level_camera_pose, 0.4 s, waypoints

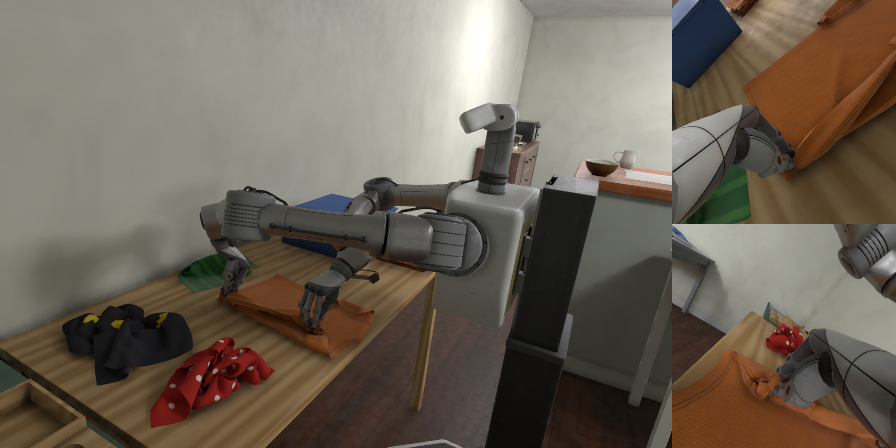R -17 605 1029, -27 91 -32, -58 -42 -69, 0, tips 17 40 134, 26 54 136, 7 55 136, -11 51 132. L -271 613 1189, -22 94 -26, -61 -34 -72, 0, tips 17 -43 135, 26 -56 136, 3 -54 135, -12 -51 132. Base. Camera 1426, 2 31 95, 100 -7 0
R496651507473591468442458431000t500500500i500500500m500500500r500500500 L432653547478594474439466428000t500500500i500500500m500500500r500500500 B500500500

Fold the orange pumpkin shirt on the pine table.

R496651506473591468442458431000t506543476i491475486m499484491 L432653547479594475439467428000t506454474i492527486m502512493r500499500 B501500500
